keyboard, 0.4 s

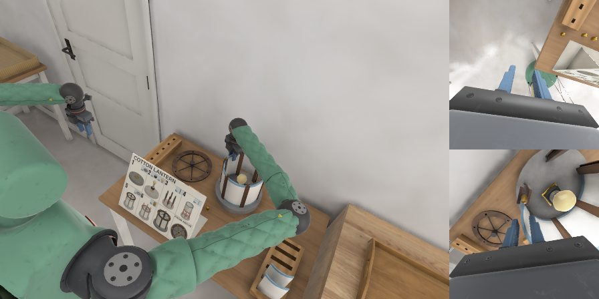R 158 1012 899, 0 100 0, 54 -1 -84, 22. L -549 900 891, 0 100 0, 90 0 -43, 36. Base. Camera 1981, 8 73 68, 99 -11 0

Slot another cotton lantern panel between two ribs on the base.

R> d9 r55 s26 e4 z4
